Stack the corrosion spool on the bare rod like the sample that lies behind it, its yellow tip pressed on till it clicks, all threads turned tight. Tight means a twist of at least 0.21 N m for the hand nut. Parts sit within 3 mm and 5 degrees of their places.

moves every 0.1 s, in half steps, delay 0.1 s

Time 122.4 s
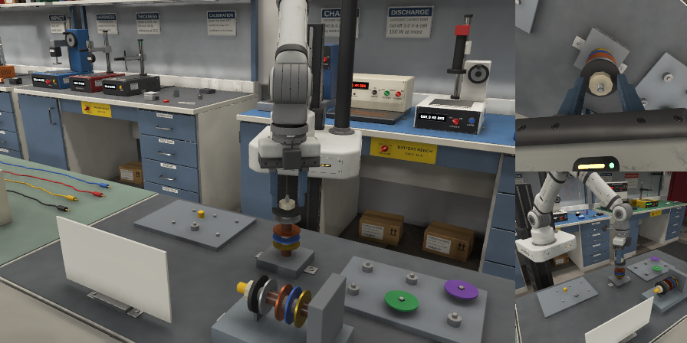C519 R514584443500600500596500529043e521475521

R500498502500380498500
R500498500500382498500
R500500500500382500500
R500500500500382500500
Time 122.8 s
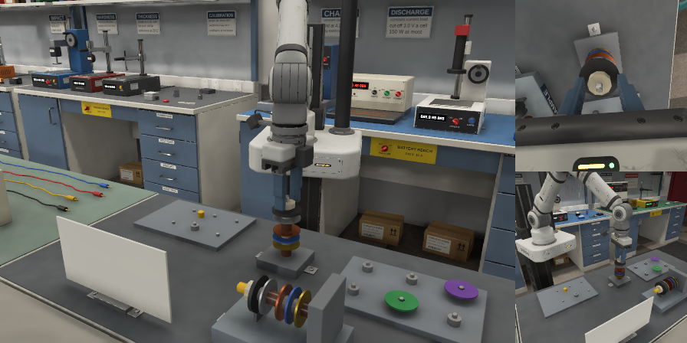C519 R514584443500600500543500590043e521475521

R500500500500382500500
R500500500500382500500
R500500500500380500500
R500498500500380500500
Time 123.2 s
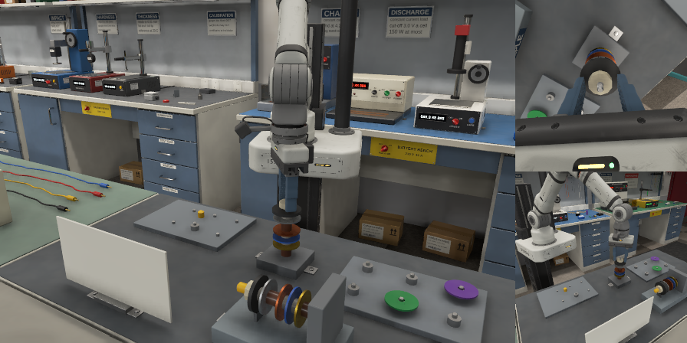C519 R514584443500600500463500593043e521475521

R500498500500382500500
R500500500500390500500
R500500502500428500500
R500500500500470500500
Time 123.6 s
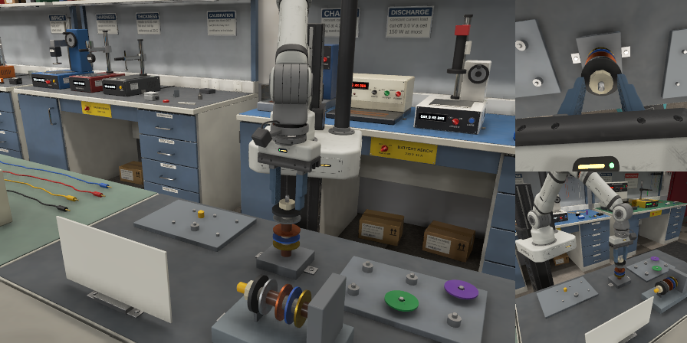C519 R514584443500600500408500539043e521475521

hold
R500500500
hold
R500498502500500500460
R500500500500500500460
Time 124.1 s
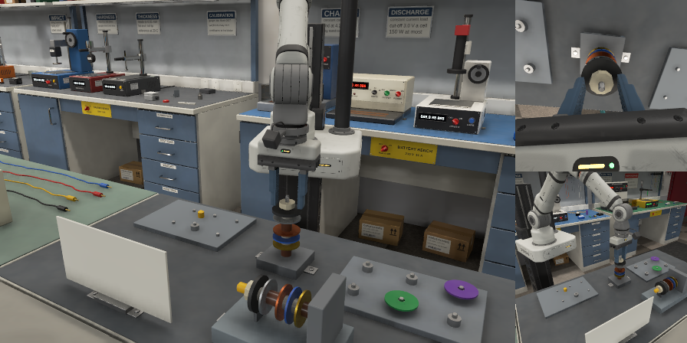C519 R514584443500600500406500534043e522475521

R500500500500500500460
hold
R500498500500500500467
hold
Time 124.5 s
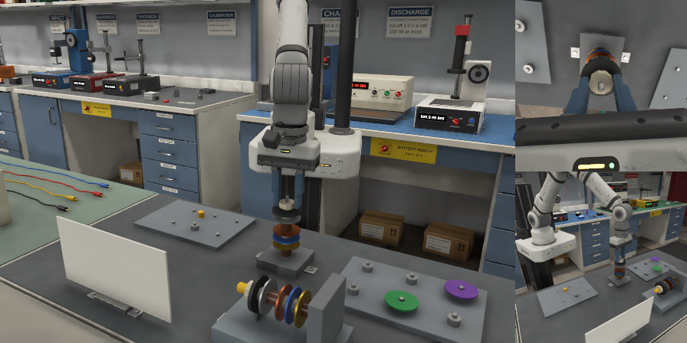C519 R514584443499600500406499534031e521475521

R500498500500524498500
R500498500500568500500
R500498500500604500500
R500498500500618500500
